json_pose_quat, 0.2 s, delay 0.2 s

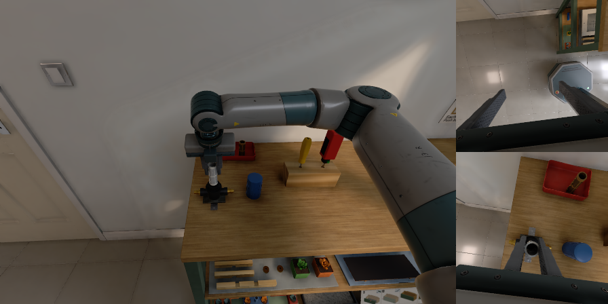R 604 -6 117, 34 -2 -94, -5 -100 0, 28. L 343 478 287, 0 0 -100, 0 -100 0, 128. Base. Head -6 36. Camera 141 -7 522, 81 -9 -58, -10 -99 0
{"right": {"position": [0.604, -0.006, 0.117], "rotation": [0.004, 0.984, -0.025, 0.174], "gripper": 0.028}, "left": {"position": [0.343, 0.478, 0.287], "rotation": [0.001, 1.000, 0.000, -0.001], "gripper": 0.128}, "base": [0.000, 0.000, 0.000], "head": [-0.105, 0.620]}

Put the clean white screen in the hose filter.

{"right": {"position": [0.605, -0.006, 0.094], "rotation": [0.004, 0.984, -0.024, 0.175], "gripper": 0.023}, "left": {"rotation": [0.000, 1.000, 0.000, 0.000]}, "head": [-0.102, 0.620]}
